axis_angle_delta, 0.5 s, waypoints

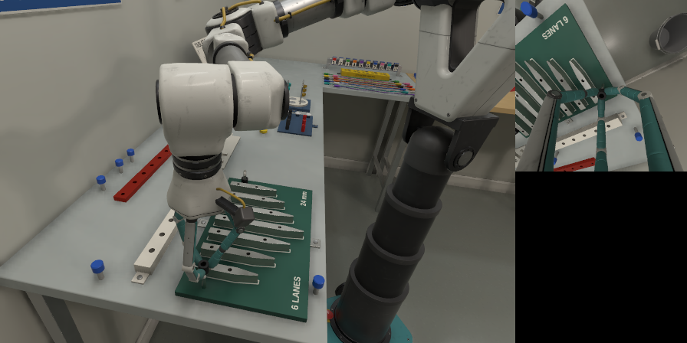R 508 66 69, -2 -7 -100, 100 3 -2, 12, tips 0 -12 198, 11 7 198, -10 6 198. Base. Camera 552 404 473, -30 -79 -54, -95 31 7

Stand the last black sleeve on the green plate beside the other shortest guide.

position: 0.0 0.1 -1.4; rotation: 1.00 0.09 0.05 0.4; gripper: 0.0; thumb: 0.0 0.8 -0.3; index: -1.8 -0.8 -0.7; middle: 1.6 -0.7 -0.6
base: 0.0 0.0 0.0
